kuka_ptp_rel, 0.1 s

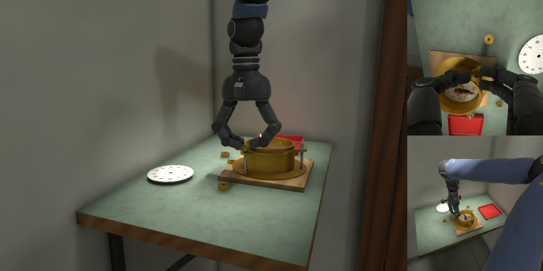R joints 121 16 -106 109 -74 25 134, 660 60 82, 0 0 -100, 66 75 0, 15, tips 0 -19 158, 15 17 160, -15 18 160. Torso joints 450. Base. Camera 41 374 279, 92 -31 -23, -33 -94 -3

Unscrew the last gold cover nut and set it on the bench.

PTP_REL {A1 0.73, A2 -0.36, A3 -1.09, A4 0.02, A5 1.03, A6 0.39, A7 -10.10}
GRIP(0.0)
SET_index({index_x 0.0, index_y -1.3, index_z -0.6})
SET_torso({t1 0.9})
